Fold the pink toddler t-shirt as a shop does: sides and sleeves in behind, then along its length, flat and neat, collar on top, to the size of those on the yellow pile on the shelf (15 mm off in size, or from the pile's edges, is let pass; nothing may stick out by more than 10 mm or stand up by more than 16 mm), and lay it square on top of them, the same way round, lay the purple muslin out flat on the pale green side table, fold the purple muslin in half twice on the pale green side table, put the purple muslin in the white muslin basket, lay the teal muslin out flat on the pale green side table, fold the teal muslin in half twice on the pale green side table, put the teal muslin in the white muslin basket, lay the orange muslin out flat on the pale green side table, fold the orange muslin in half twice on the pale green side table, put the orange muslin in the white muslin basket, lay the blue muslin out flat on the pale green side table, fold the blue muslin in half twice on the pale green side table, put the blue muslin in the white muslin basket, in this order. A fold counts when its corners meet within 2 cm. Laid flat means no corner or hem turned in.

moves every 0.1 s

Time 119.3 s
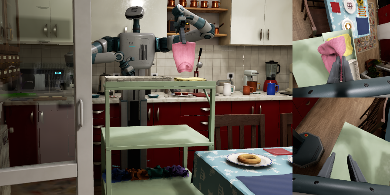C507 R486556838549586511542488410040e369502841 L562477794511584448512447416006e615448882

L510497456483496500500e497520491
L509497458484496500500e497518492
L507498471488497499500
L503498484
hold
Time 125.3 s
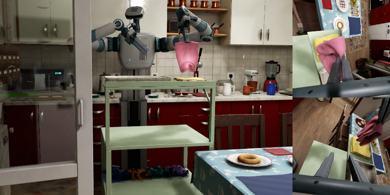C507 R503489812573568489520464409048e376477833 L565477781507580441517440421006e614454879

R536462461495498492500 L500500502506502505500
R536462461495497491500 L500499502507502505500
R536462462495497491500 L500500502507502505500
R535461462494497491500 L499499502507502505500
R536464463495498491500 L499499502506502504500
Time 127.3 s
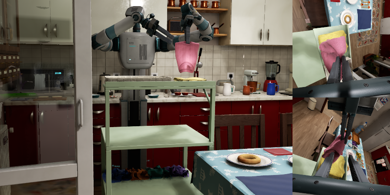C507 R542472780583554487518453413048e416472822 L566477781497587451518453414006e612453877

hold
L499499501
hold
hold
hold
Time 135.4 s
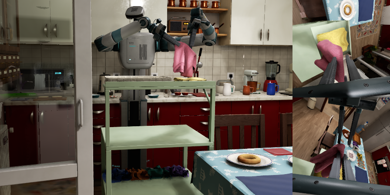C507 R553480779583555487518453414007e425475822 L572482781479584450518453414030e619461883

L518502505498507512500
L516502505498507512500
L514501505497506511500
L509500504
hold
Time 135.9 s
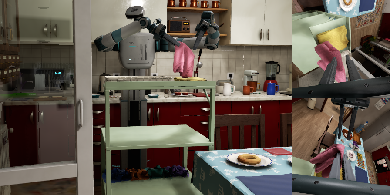C507 R553481779583555487518453414007e425475822 L579483782463578450518453414030e625468889

hold
hold
hold
hold
L498499502
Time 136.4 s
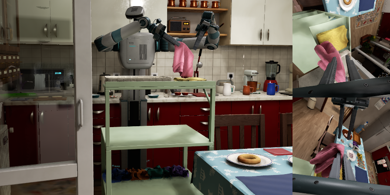C507 R553480779583555487518453414007e425475822 L579483782463578450518453414030e625468890

L497498502
hold
L497498502
hold
hold
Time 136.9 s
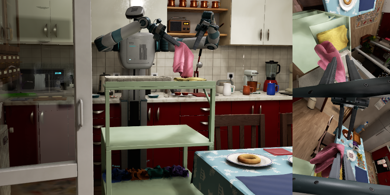C507 R553480779583555487518453414007e425475822 L578483782463578450518453414030e625468890

hold
hold
hold
hold
hold
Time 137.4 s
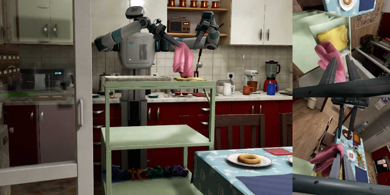C507 R553480779583555487518453414007e425475822 L579483782463578450518453414030e625468890

hold
hold
hold
hold
hold
hold
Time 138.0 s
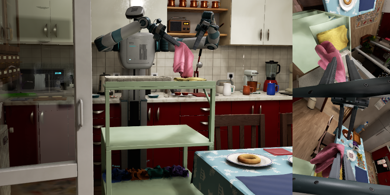C507 R553480779583555487518453414007e425475822 L579483782463578450518453414030e625468890

hold
hold
hold
hold
hold
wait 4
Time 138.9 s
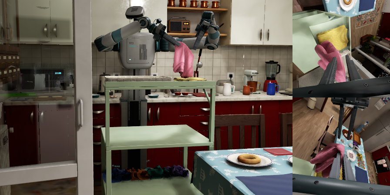C507 R553480779583555487518453414007e425475822 L579483782463578450518453414030e625468890

L501501503501503506540
L505504505503505512500
L508507507504507517500
L510508507504507519500
L510508507504507519500
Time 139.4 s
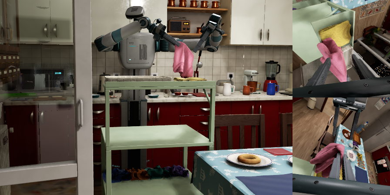C507 R553481779583555487518453414007e425475822 L582486784446572456519460410070e626472891

L509508507504507519500
L508508507504507518500
L507508508504507518500
L503508507503507519500
L498509507502506520500e493517492
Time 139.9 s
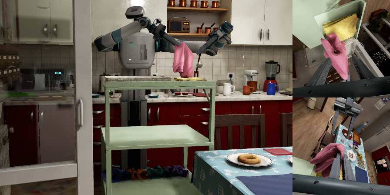C507 R553480779583555487518453414007e425475822 L585489786425557466519470407070e625479889

L494509506502506521500e490520490
L493509506502505521500e490521491
L492508506502505521500
L491508506502505519500
L486508502501504514500
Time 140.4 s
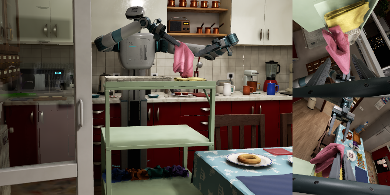C507 R553480779583555487518453414007e425475822 L583493788410534474520478404070e622488887

L481507499
L477507497
L475506496
L475506496
L477505496
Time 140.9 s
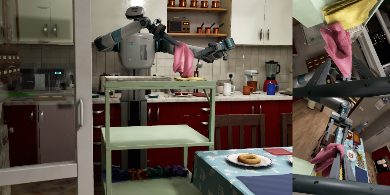C507 R553480779583555487518453414007e425475822 L574497786408530475519479404070e619493886

L483504497
L490501499
hold
hold
hold
hold
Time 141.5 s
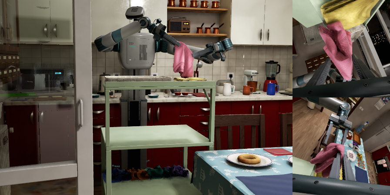C507 R553480779583555487518453414007e425475822 L571497785408530475519479404070e619494885

hold
hold
hold
L496500501500499500500
L494500500
L494501500
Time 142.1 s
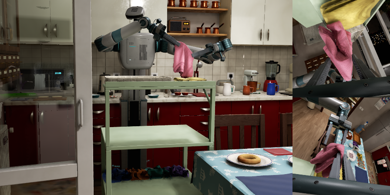C507 R553480779583555487518453414007e425475822 L571498785408530474520479404070e619495886

hold
hold
hold
hold
L498498502500500500460
L498498502500500500460
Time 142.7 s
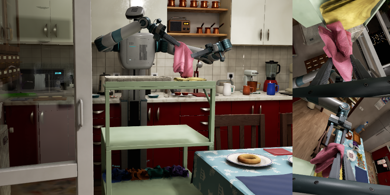C507 R553480779583555487518453414007e425475822 L570498785408530474520480404043e619495885

L498498502500500500460
L498499501500500500490
L498499501500500500490
L498499501500500500490
L498498502500500500490
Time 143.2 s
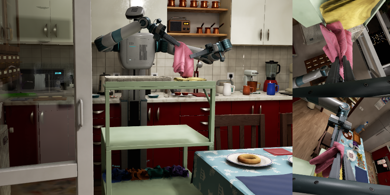C507 R553480779583555487518453414007e425475822 L570498785408530474520480404009e618495885

L498498502500500499494
L499498502500500499495
hold
hold
L498499501
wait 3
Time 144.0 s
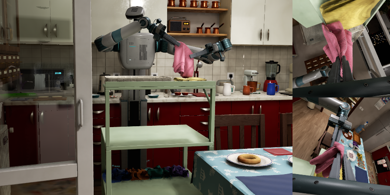C507 R553480779583555487518453414007e425475822 L570498785408530474520480404007e619495885

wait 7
R498496502502500500500 L502492503500499496500
R497494503503500500500 L505485504501498491500
R497492504505500500500 L508479505501497487500
R497491504505500500500 L508477506502497485500
R497491504505500500500 L508477505502497485500
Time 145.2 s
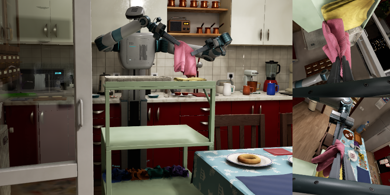C507 R553479780583556490518457412007e426474822 L573493786413541472520478404007e621489887

R497491504505500501500 L509477505502497485500
R497491503505500501500 L509478504502497485500
R498491503506500501500 L509477504502496484500
R498492504506500501500 L507476504502496484500e499466496
R498492505506500501500e508496502 L505475504502496484500e498465496
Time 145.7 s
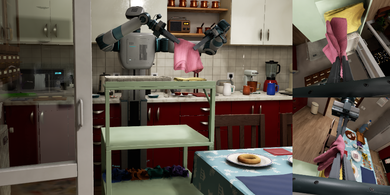C507 R552476780582557494519464409007e428471823 L577484787425559470520477405007e623477887

R497492505506500501500e508493501 L504475503502496484500
R497491505506500501500 L503475503501496484500
R497491504506500501500 L503474503501496483500
R497492504506500501500 L503475503501496484500
L502482502501497488500
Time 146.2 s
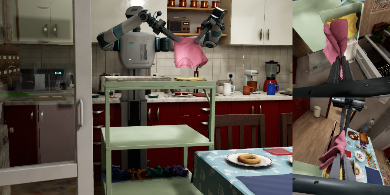C507 R552473782581559499519472406007e430468823 L579475788442575468520474405007e622463886

R498496503 L500489502
hold
hold
hold
hold
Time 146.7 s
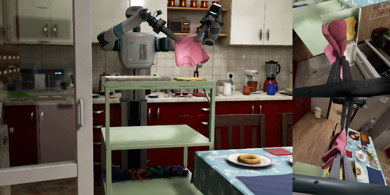C507 R552472782581559500519474405007e431467823 L579472788447578467520474406007e621460885

hold
hold
hold
hold
hold
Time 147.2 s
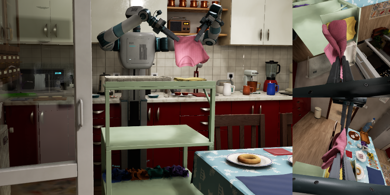C507 R552472782581559500519474405007e430467823 L579472788447578467520474406007e621460885

hold
hold
hold
hold
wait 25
R489502520502500501500 L489502520502500501500
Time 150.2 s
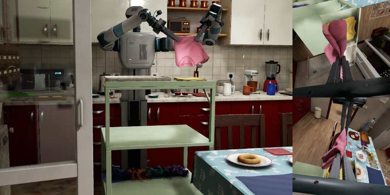C507 R552472782581559500519474405007e430467823 L579472788447578467520474406007e621460885

R479506538503500501500 L479506538503500501500
R470509554505500501500 L471508554505501501500
R466509560505499501500 L466509561505501501500
R465510562506499502500 L466509562505501501500
R466513559506499502500 L466512559506501501500e517509526
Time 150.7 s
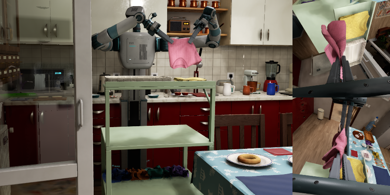C507 R542476800580560503519479404007e415472823 L570476806446579471520479404007e629465896

R468524548506499502500 L468524548506501502500
R469537536506499501500 L469536535506501502500
R469548526506499501500 L469547526506501502500
R469551521505499501500 L469551521505501501500
R469552520505500501500 L468552521505500501500
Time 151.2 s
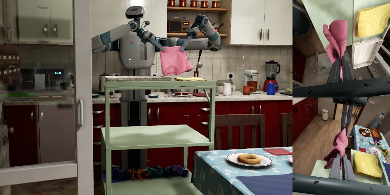C507 R530490815579561507520486403007e400482825 L558490820445580477520486403007e633472903

R469552521505500501500 L469552522505500501500
R469552522505500501500 L469551522505500501500
R469552521505499501500 L470551522504501502500
R470552520504499501500 L470552521504501501500e499522501
R470552519505499501500e469528518 L470552520505500501500
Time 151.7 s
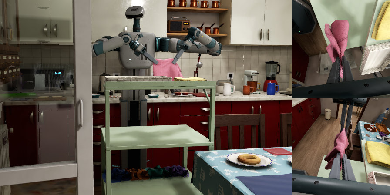C507 R518511823578561511520492402007e386496831 L546511828443580482520492402007e634481905

R470552520505500501500 L470552520505500501500
R470551520505500501500 L470552520505500501500
R470552521505500502500 L470552521504500501500
R470552521504499502500 L471551521504500501500
R473551523504499501500 L473550523504500501500
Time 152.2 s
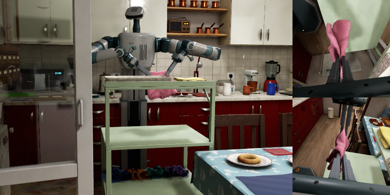C507 R507533830577562515520499402007e373507840 L534533836443581487520498402007e632491904

R475549525503500501500 L475548525
R477548526503500501500 L477547527503500501500
R478546527503500501500 L478546527
R478547527503500501500 L479546528503500501500e494524503
R478547527503500501500 L478546527e493524502
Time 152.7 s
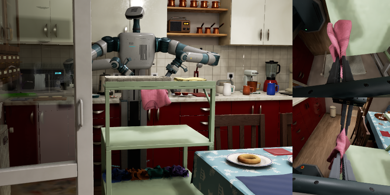C507 R497552840577562518520503402007e364516851 L525552846442581490520503402007e630501906

R478547527 L478547527503500501500
R478547527503500501500 L478547528
R478547527 L479547528503500500500
R478546527503500501500e484512524 L479546528503500500500
R478546527503500501500e485511523 L479546527
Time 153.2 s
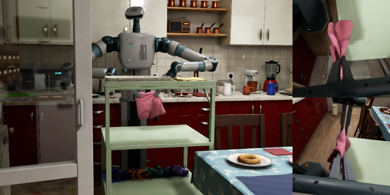C507 R488572850576562520520507402007e356523861 L516572857441581493520506402007e627512907

R480545525e487511521 L480545525503500501500
R486538514503500501500e495511514 L487538513503500501500
R494530501504500501500e504511505 L494530500504500501500
R501523489505500501500e511510497 L500523489504500501500
R504521484505500501500e515510493 L503521484505500501500
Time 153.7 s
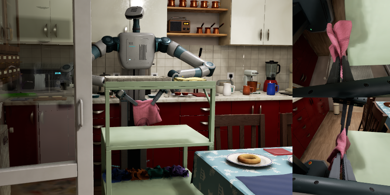C507 R483587855576561523520512403007e354527867 L511587860440580497520511403007e622521907

R504520483505500501500 L504520483505500501500
R503520483505500502500 L504519483505500501500
R503519482505500502500 L504519482506500501500
R504519480506500502500 L504519480506500501500
R505519478506500501500 L505519478506500501500
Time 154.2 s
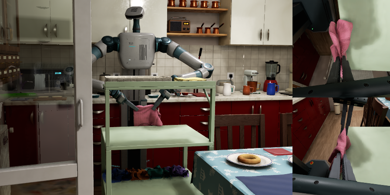C507 R485595847574561528520519404007e361531864 L513595853439579504519519404007e618524903

R505519476506501501500 L505518477506500501500
R505519476505501501500 L505518477506500501500
R505518477505501502500 L504518477506499501500
R505518477505500502500 L505518477505499501500
R505518477506500502500 L504518477505500501500
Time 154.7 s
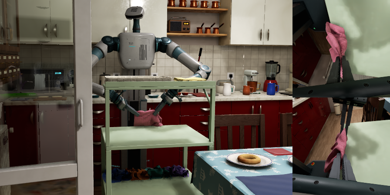C507 R487603837574559532519527406007e370536860 L515603843438577510519528406007e612527897

R505518477506500501500 L505519477506500501500
R505518476506500502500 L505518476506500501500
R505517474506500502500 L505516474507500501500
R506514472507500502500 L506514472507500501500e471504475
R506512471507500502500 L506512471507500501500e468502472
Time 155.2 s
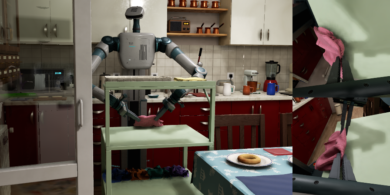C507 R489610827572558538519536409007e383539855 L517610833436575518518537409007e602531890

R507511470507501502500 L506511470507500501500
R507511470507501502500 L506510469507500501500
R507511471507501502500 L506510470507499501500
R507510471507500502500 L506510471507499501500
R506509473507500502500 L506510473506500501500
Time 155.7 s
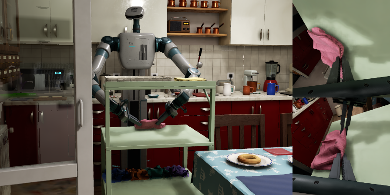C507 R492615814572555544518546413007e401540849 L519615820435571525517546413007e586532878

R505506480 L504506480505500501500
hold
hold
R500499502500500501500
L499498502499500499500
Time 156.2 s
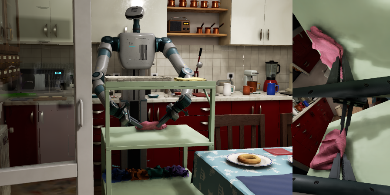C507 R493617809571553546517550415007e414538846 L520617815434569528517551415007e575531872

hold
L500499501
hold
hold
hold
R500497502 L501498503
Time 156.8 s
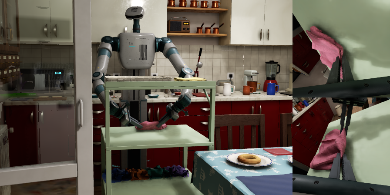C507 R493617809571554546517550415007e414538845 L520617815434570528517550415007e576531872

hold
R501498502
hold
hold
hold
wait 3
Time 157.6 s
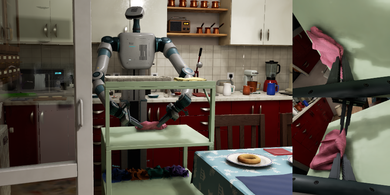C507 R493617809571554546517550415007e414538845 L521617815434570528517550415007e576531872

R500498502500500500529 L500498502500500500529
hold
hold
hold
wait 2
L500499501
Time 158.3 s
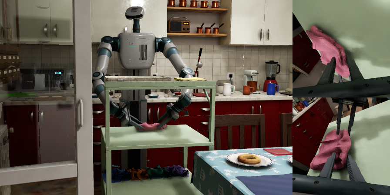C507 R493617809571554546517550415036e414538845 L521617815434570528517550415036e576531872

hold
hold
hold
R493494499495499500500 L506495502495500499500
R486490497489499500500 L512491502490500498500
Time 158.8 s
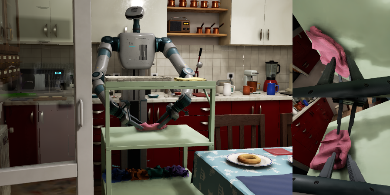C507 R493617808570555545518548414036e414538845 L521617815434571526517548414036e577531872

R480487495485498500500 L518487503486500497500
R479485496483498499500 L519485503484500496500
R479485495483498499500 L519485503484499497500
R479485496483499500500 L519484503484499497500e541489523
R483480505484499504500 L515480512486500495500
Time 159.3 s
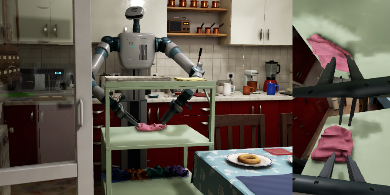C507 R484611806569564533519527406036e393535848 L529611815438578510520527406036e597529883

R486474518485498508500 L511474523488501493500
R489468529486498511500 L507469533490501492500
R490467534486498512500 L505467537491501492500
R491466536486498513500 L505466538491501492500
R491467535487498513500 L505467537491501492500
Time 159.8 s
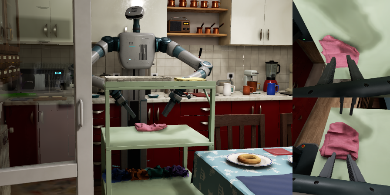C507 R480600817557580519519510402036e374524849 L532599828448586498521510403036e614519894

R491467534487498513500 L505467537491501492500
R491469532488498513500 L505469535492501492500
R494477524491498509500 L503477526
R497487514495499505500e498488495 L501487515497501497500
R498495505e501494496 L500495506
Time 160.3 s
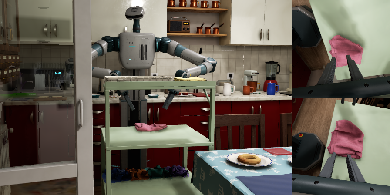C507 R477590827545589509520499402036e367515847 L534590838456589490521500402036e624512902

hold
hold
hold
L500499502
hold
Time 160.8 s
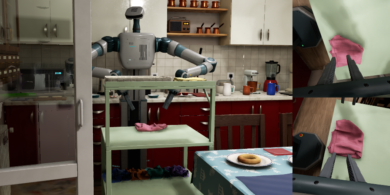C507 R477590827545589509520500402036e367514847 L534590838456589491520500402036e624512902

hold
L500500501
hold
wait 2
R510498509500500500494 L493498505500500500494
R520497516 L486497508
